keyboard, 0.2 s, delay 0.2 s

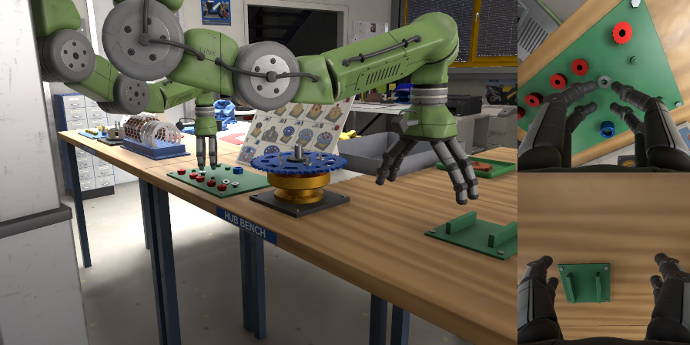R 292 222 731, 1 100 0, -60 1 80, 126, tips 19 -81 143, 18 80 143, -18 81 143, -18 -81 143. L -166 290 1265, 0 100 0, -2 0 100, 20, tips 18 18 146, 18 -18 147, -18 -18 146, -18 18 147. Base. Camera 1183, -1 25 97, 100 3 0

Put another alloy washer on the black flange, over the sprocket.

L> f1
